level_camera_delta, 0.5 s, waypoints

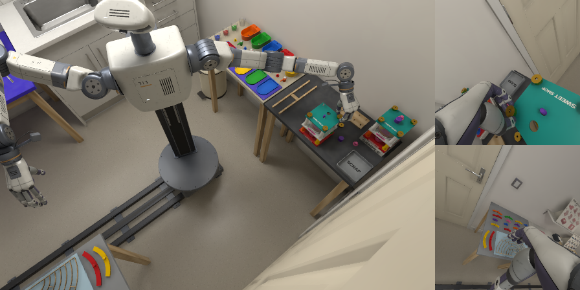R -672 871 312, 0 100 0, 30 0 -95, 96, tips 15 -12 123, 21 106 124, 4 106 125, -13 107 122, -28 104 102. L 530 1111 727, 1 100 -1, -33 1 94, 17, tips 15 -29 124, 25 -62 126, 6 -59 125, -10 -42 56, -22 -42 51. Base. Camera 1276, -5 88 47, 100 6 0

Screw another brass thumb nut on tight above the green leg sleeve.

R499500500 L498500502500490501498t500500500i500500500m500499500r500500500l500500500 B500500500
